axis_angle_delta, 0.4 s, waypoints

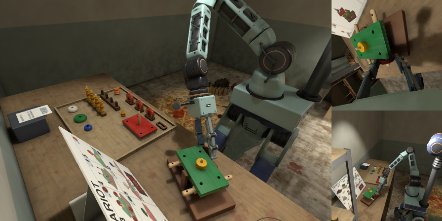R 401 7 76, 22 53 -82, -28 -77 -57, 54. Base. Camera 813 229 535, -57 -60 -56, -75 66 4

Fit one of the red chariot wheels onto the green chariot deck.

rotation: -0.30 -0.93 -0.23 0.2; gripper: 6.5
base: 0.0 0.0 0.0
